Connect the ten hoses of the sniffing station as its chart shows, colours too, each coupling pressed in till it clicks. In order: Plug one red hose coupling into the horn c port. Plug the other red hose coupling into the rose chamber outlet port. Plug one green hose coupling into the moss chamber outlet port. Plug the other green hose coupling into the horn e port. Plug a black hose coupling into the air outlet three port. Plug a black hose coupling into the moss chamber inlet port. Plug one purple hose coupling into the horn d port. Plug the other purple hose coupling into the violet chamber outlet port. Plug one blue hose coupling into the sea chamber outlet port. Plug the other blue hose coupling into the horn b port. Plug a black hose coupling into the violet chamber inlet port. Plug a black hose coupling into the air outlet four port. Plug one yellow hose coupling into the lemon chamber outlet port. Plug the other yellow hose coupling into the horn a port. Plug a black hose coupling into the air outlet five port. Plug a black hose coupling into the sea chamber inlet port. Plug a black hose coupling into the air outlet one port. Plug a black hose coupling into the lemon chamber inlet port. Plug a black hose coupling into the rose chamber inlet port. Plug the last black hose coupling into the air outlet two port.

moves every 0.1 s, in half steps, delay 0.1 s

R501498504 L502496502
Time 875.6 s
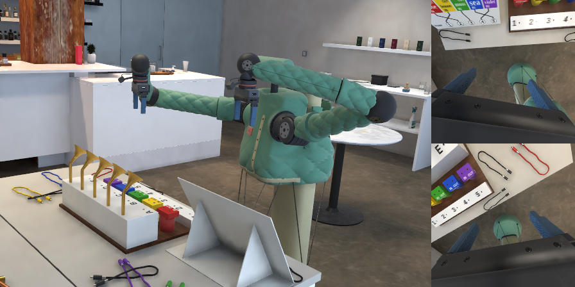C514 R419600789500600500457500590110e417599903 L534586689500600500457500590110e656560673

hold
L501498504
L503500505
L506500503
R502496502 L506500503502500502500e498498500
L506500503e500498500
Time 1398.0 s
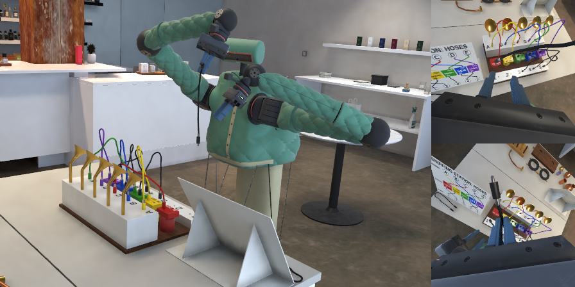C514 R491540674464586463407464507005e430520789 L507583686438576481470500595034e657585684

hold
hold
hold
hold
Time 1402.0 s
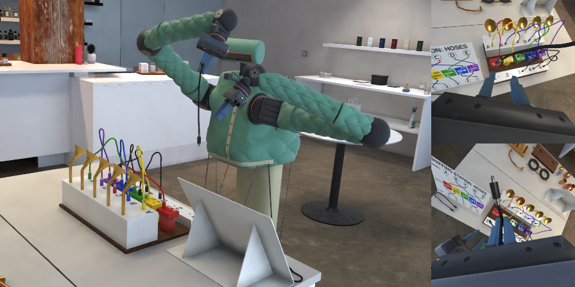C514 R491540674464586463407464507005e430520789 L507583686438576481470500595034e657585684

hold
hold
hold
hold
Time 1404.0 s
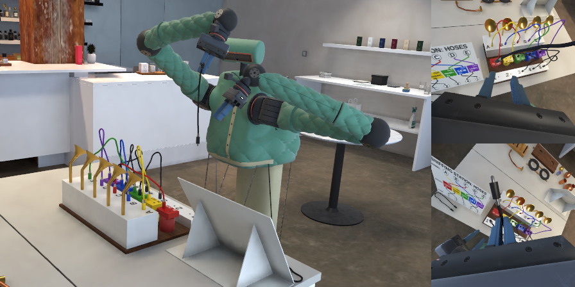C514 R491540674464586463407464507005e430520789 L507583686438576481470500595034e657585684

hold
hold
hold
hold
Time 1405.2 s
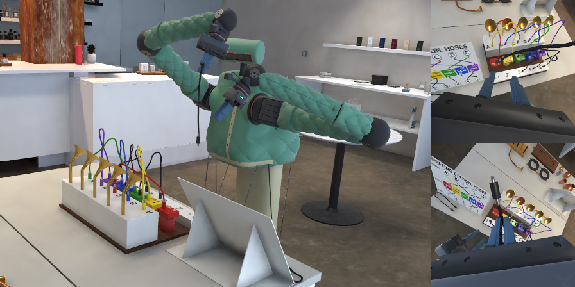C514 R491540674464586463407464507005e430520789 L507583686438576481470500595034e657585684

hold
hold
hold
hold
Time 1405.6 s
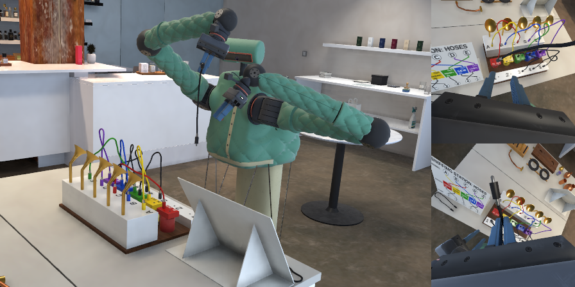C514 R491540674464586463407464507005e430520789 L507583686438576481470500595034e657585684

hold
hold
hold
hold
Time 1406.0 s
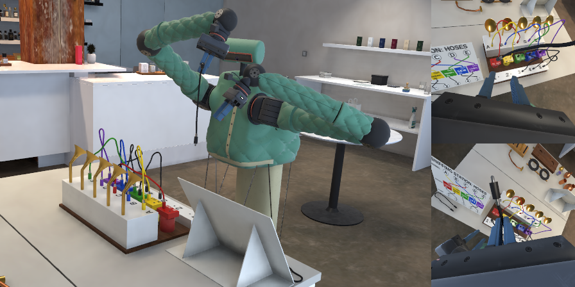C514 R491540674464586463407464507005e430520789 L507583686438576481470500595034e657585684

hold
hold
hold
hold
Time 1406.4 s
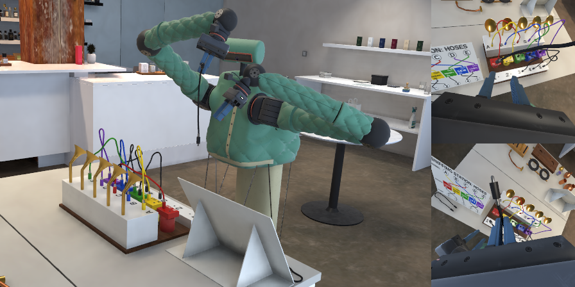C514 R491540674464586463407464507005e430520789 L507583686438576481470500595034e657585684

hold
hold
hold
hold
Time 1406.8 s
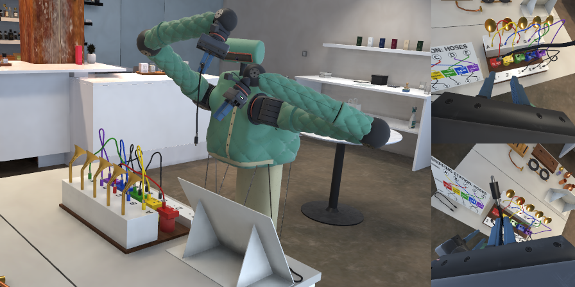C514 R491540674464586463407464507005e430520789 L507583686438576481470500595034e657585684

hold
L498500502496502499500
L496506499494504503500
L493514495489508507500
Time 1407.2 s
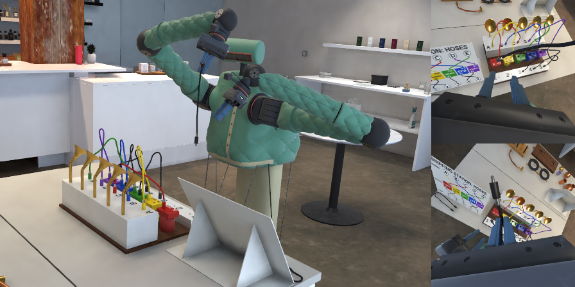C514 R491540674464586463407464507005e430520789 L507584685438576480471501596034e657585684

L491520491484512510500
L486526488478514511500
L482532485474518515500
L480536483470520516500
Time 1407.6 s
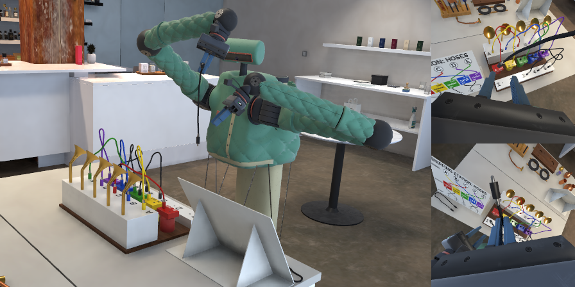C514 R491540674464586463407464507005e430520789 L504589683431569477479511597034e660587687

L482534483472520514500
L486526488478514511500
L491514495487508508500
L494508499491506505500
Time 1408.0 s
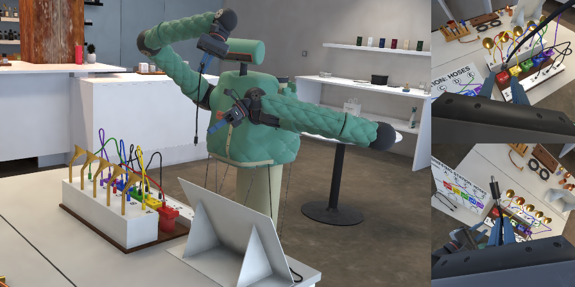C514 R491540674464586463407464507005e430520789 L501596679423558475489526596034e665590691

L494508499491506505500
L492508497491506505500
L494508497491504505500
Re510508487 L496504497494504503500e505490505
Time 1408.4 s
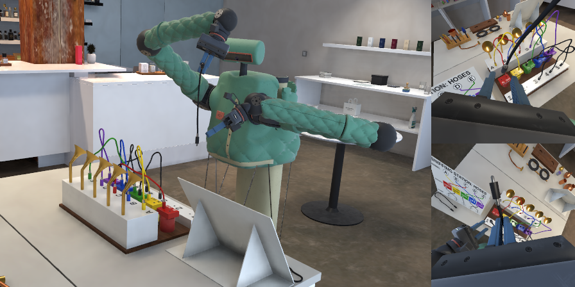C514 R491540674464586463407464507005e430520789 L499598678420554475492532594034e667590692

L496502499
Re510508487 L496502501498502502500e502482502
L496500501e501482504
L496500501498502502500e501482504
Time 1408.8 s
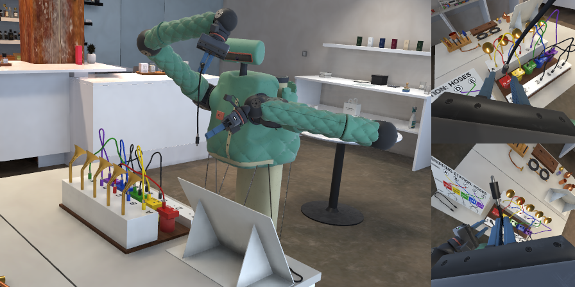C514 R491540674464586463407464507005e430520789 L499599677419552475493534594034e667589692

L494500501496502501500e500486500
L494500503496502501500e498488500
L494500503498502502500e498488500
L495500503498502502500e498490500
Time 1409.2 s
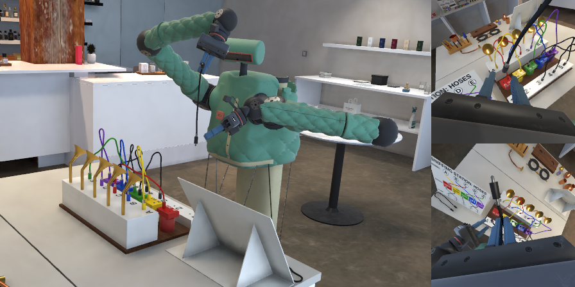C514 R491540674464586463407464507005e430520789 L498600677418551475493536593034e667586693

L496500501498502502500e498490500
L496500501498502502500e498496498
L496500501498502502500e496498497
L496500501e496496497
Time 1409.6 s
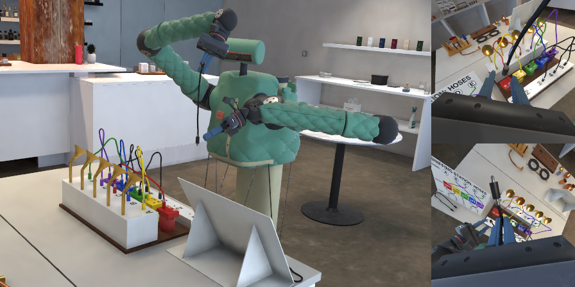C514 R491540674464586463407464507005e430520789 L497601676417550475494537593034e667583693

L498502502498502500500e496490499
L492502503496502501500e493502493
L480504501495502503500e480526481
L470504500495504503500e470542472
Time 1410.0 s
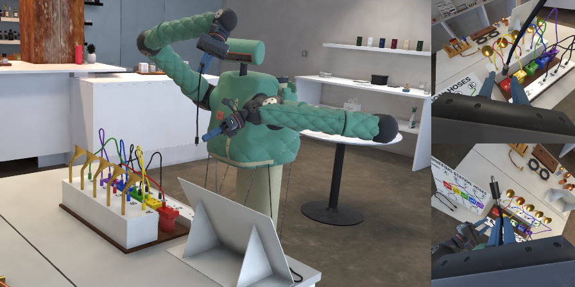C514 R491540674464586463407464507005e430520789 L495602676416548475495539592034e667582693

L468508500
L471502502
L481500503
L489498505
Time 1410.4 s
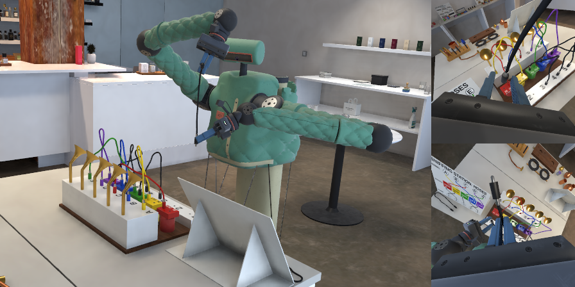C514 R490540673464586463407464507005e430520788 L489603675415547476496540592034e661590687

L495496505
hold
hold
hold
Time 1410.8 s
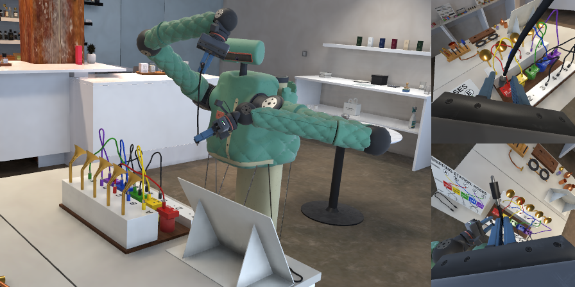C514 R491540674464586463407464507005e430520789 L488603676415547476496540592034e659593686

hold
hold
hold
hold
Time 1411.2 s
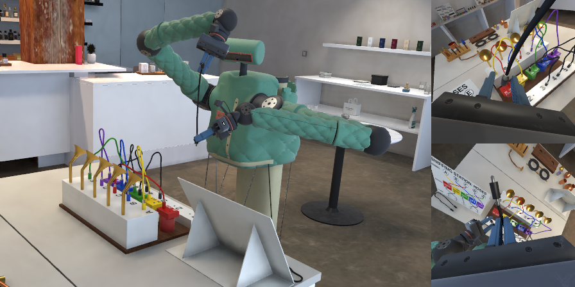C514 R491540674464586463407464507005e430520789 L488603676415547476496540592034e659593686

hold
hold
hold
hold
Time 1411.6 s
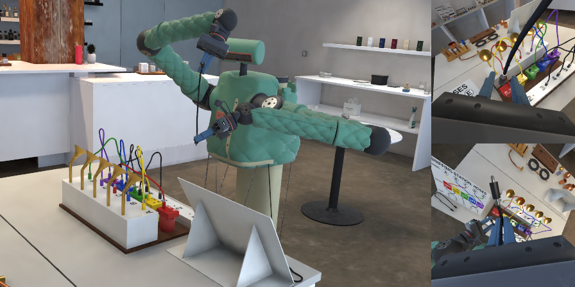C514 R491540674464586463407464507005e430520789 L488603676415547476496540592034e659593686

hold
hold
hold
hold
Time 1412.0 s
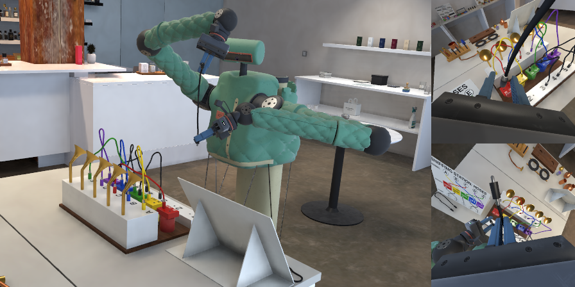C514 R491540674464586463407464507005e430520789 L488603676415547476496540592034e659593686

hold
hold
hold
hold
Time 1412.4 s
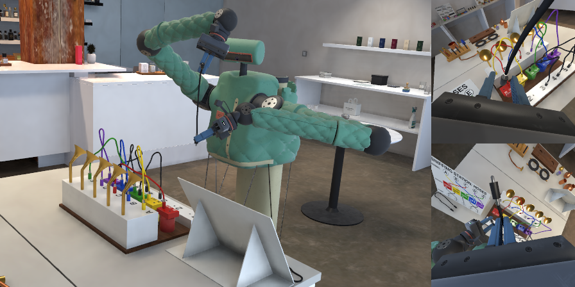C514 R491540674464586463407464507005e430520789 L488603676415547476496540592034e659593686

hold
L504496503498500500496
L506494503500500500466
L506494503
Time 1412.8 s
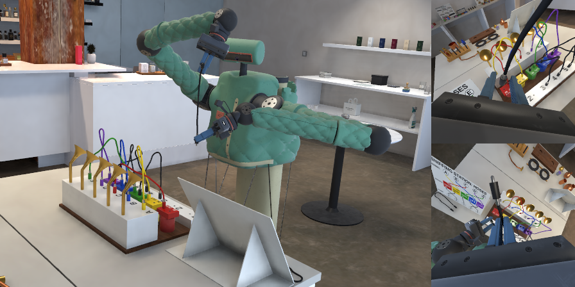C514 R491540674464586463407464507005e430520789 L489603676415547476496541591019e659592686

hold
hold
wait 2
R500500512498502500500 L501492506498498498500
R501506520496502497500 L503488510
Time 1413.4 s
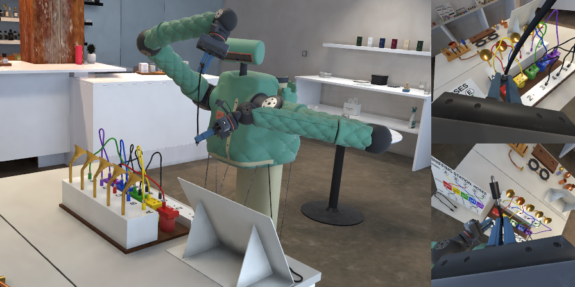C514 R491540674464586463407464507005e430520789 L489603675415547476496540592012e660591686

R501514535494504497500 L502482516501498496500
R499524548495504495500e488512498 L503478521501498492500e489504492
R499534564491506493500e457518520 L506470529501498490500e484506488
R499544577489508490500 L509458538502496486500e476508483
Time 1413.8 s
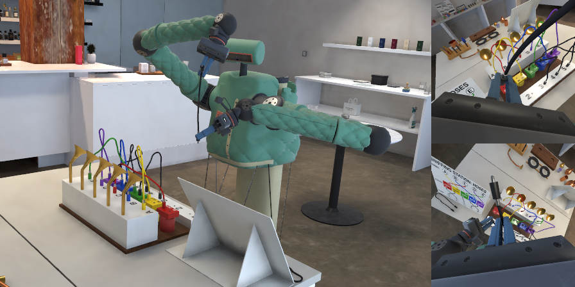C514 R491545681465585461406466511005e425521792 L490601678417550475496540592012e659592685

R500548589487510490500 L508452542502496484500e467510475
R501554595487510490500 L509460540502496484500e461514474
R503556595486510488500 L509456538502496484500
R503556595488510488500 L511454540502496484500
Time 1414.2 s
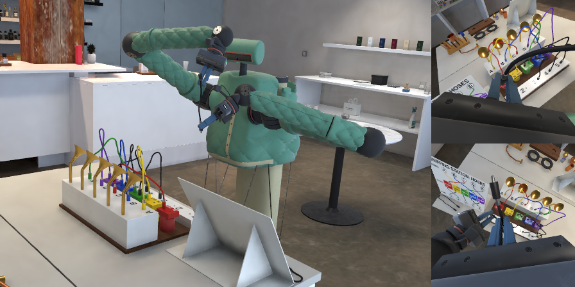C514 R491555699468583454405474520005e412524801 L492592685424559473498539592012e653594681

R503558597488510488500 L511454540502496484500
R503556595488510488500 L511456540502494484500
R502560601486510488500 L510454542502494484500
R500558601486510488500 L508454542502496484500
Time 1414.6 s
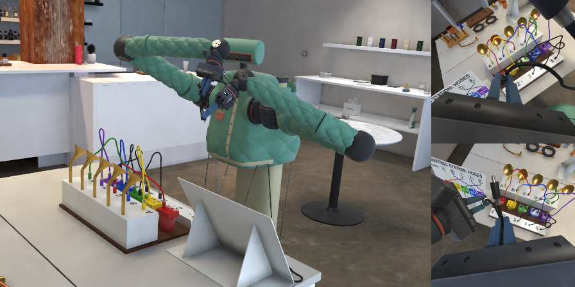C514 R491568718471580448405485529005e400530809 L494583693432567472499538593012e642597674

R502556599488510488500 L510454542502496484500
R502550587489510488540 L510454542502494484500
R502540571491508491540 L511456540502494484500
R502530555493506493540 L509460536502496486500
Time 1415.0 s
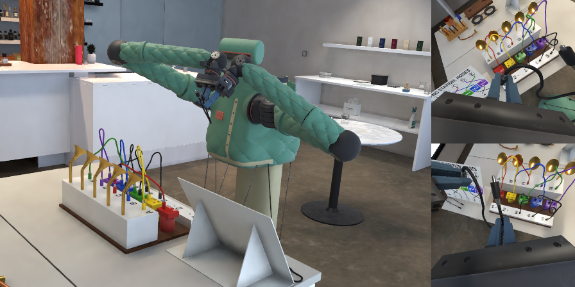C514 R491579736474577442407496536005e391535817 L496575701441575470500536593012e626596667

R503520539497504494540 L508466529502496488500
R502512527499502496522 L505472525501496490500
R502504514 L503480519
L502488514501500496500
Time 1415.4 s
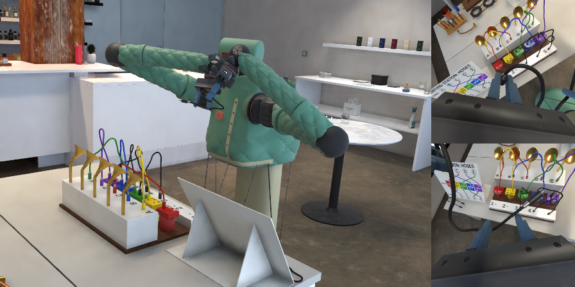C514 R491583743475577441408500539050e388538820 L498568706448580470500536593012e613592663

L503492508
hold
L499496504
hold
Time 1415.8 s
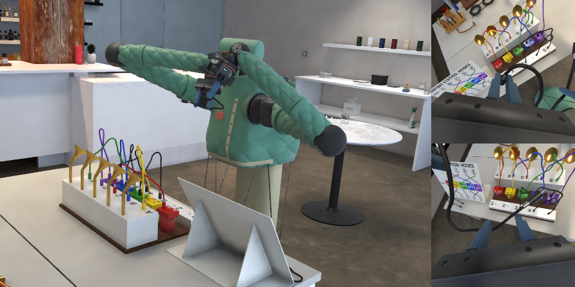C514 R492583743475577441408500539050e388538820 L498568707448580470501535594012e611590662

hold
hold
hold
hold
hold
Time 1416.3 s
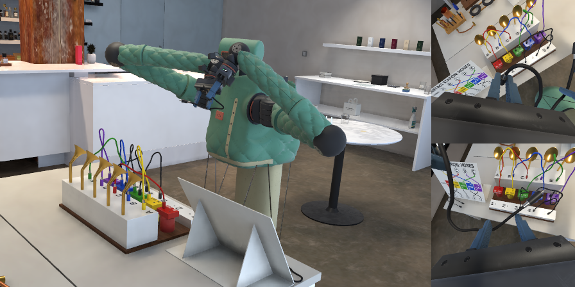C514 R491583743475577441408500539050e388538820 L498568707448580470501535594012e611590662

hold
L499496506
hold
hold
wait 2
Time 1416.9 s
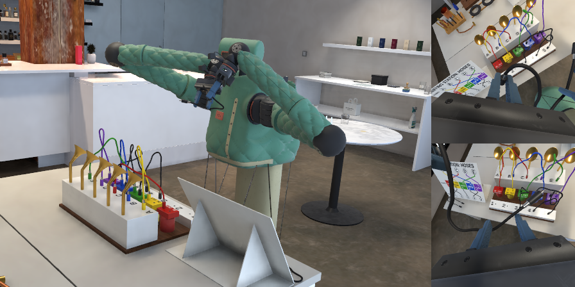C514 R491583743475577441408500539050e388538820 L498568707448580470501535594012e610590662

hold
hold
hold
hold
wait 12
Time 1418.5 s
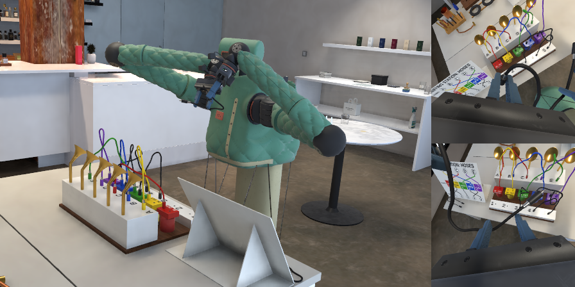C514 R491583743475577441408500539050e388538820 L498568707448580470501535594012e611590662

hold
hold
hold
hold
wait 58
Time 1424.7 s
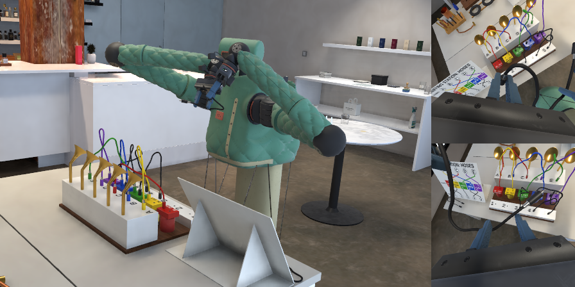C514 R491583743475577441408500539050e388538820 L498568707448580470501535594012e611590662

hold
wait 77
R501492506
R501484508
R503474510
